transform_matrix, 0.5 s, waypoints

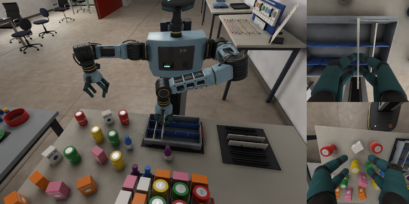R 331 -399 230, 0 0 -100, 0 100 0, 45, tips 19 -30 131, 19 31 131, -19 31 131, -19 -31 131. L 391 -62 94, -6 0 -100, -9 -100 1, 0, tips 18 7 130, 19 -6 131, -19 -6 131, -19 8 131. Base. Camera 937 -33 703, -75 -11 -66, -9 99 -6
right matrix: -1.000 0.000 -0.002 0.331 0.000 1.000 0.000 -0.399 0.002 0.000 -1.000 0.230; gripper: 0.045; thumb: 0.019 -0.030 0.131; index: 0.019 0.031 0.131; middle: -0.019 0.031 0.131; ring: -0.019 -0.031 0.131
left matrix: 0.994 -0.095 -0.057 0.391 -0.095 -0.995 -0.001 -0.062 -0.056 0.006 -0.998 0.094; gripper: 0.000; thumb: 0.018 0.007 0.130; index: 0.019 -0.006 0.131; middle: -0.019 -0.006 0.131; ring: -0.019 0.008 0.131
base: 0.000 0.000 0.000

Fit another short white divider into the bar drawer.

left matrix: 0.995 -0.097 -0.014 0.390 -0.097 -0.995 -0.001 -0.062 -0.014 0.003 -1.000 0.077; thumb: 0.018 -0.012 0.120; index: 0.019 0.025 0.109; middle: -0.019 0.025 0.108; ring: -0.019 -0.023 0.109
